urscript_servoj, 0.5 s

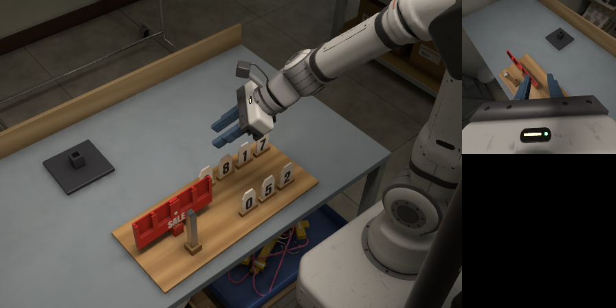R joints -14 -6 145 -94 -27 -118, 414 196 1061, 43 58 -69, 82 -57 4, 34. Torso joints 495. Base. Camera -251 692 1872, 54 -43 -72, -62 -79 1
servoj([-0.2497, -0.1134, 2.5306, -1.6400, -0.4769, -2.0536])
rq_move(177)
set_torso([0.495])
set_base([0.000, 0.000, 0.0000])

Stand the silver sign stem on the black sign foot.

servoj([-0.3060, 0.0331, 2.4743, -1.6990, -0.7020, -2.2655])
set_base([0.000, 0.000, 0.0001])
